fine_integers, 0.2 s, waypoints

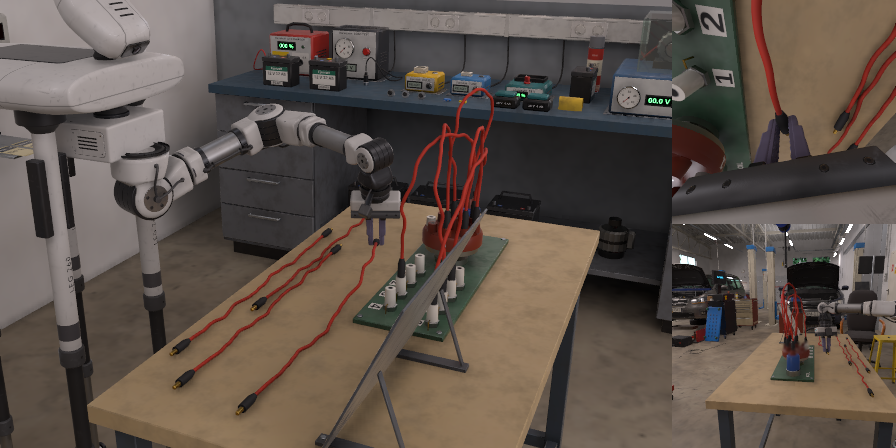R 728 215 888, -6 24 -97, -94 -33 -3, 14. Base. Camera 1331 -1377 1566, -38 86 -35, 91 41 0
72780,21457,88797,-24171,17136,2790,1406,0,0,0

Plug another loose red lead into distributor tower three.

74708,24503,91797,-26949,16016,-493,4,-22,-49,-1
